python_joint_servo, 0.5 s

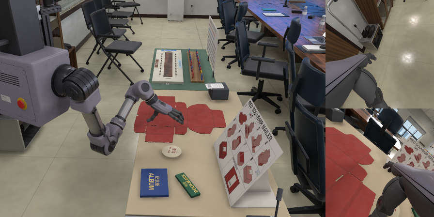R joints 13 -3 110 -40 -103 49, 457 -359 876, -1 -5 -100, 41 -91 4, 96, tips 15 -37 107, 29 133 104, 5 134 105, -19 133 101, -45 125 81. L joints 35 33 73 20 -103 64, 536 540 874, -6 -43 -90, -24 -87 43, 96, tips 15 38 107, 29 -132 105, 5 -133 106, -19 -133 102, -45 -124 83. Torso joints 396. Base. Camera -718 -944 1664, 78 40 -47, 46 -89 1
right.servo_j([0.235, -0.047, 1.920, -0.695, -1.791, 0.857])
right.gripper.move(0.096)
right.move_thumb(0.015, -0.037, 0.107)
right.move_index(0.029, 0.133, 0.104)
right.move_middle(0.005, 0.134, 0.105)
right.move_ring(-0.019, 0.133, 0.101)
right.move_little(-0.045, 0.125, 0.081)
left.servo_j([0.610, 0.583, 1.281, 0.341, -1.800, 1.113])
left.gripper.move(0.096)
left.move_thumb(0.015, 0.038, 0.107)
left.move_index(0.029, -0.132, 0.105)
left.move_middle(0.005, -0.133, 0.106)
left.move_ring(-0.019, -0.133, 0.102)
left.move_little(-0.045, -0.124, 0.083)
torso.move(0.396)
base.move(0.000, 0.000, 0.000)

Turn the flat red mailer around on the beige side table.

right.servo_j([0.236, -0.126, 1.885, -0.742, -1.784, 0.847])
right.move_thumb(0.016, -0.038, 0.107)
left.servo_j([0.611, 0.585, 1.279, 0.342, -1.799, 1.113])
left.move_thumb(0.015, 0.038, 0.106)
left.move_index(0.029, -0.133, 0.105)
left.move_ring(-0.019, -0.133, 0.101)
left.move_little(-0.045, -0.125, 0.082)
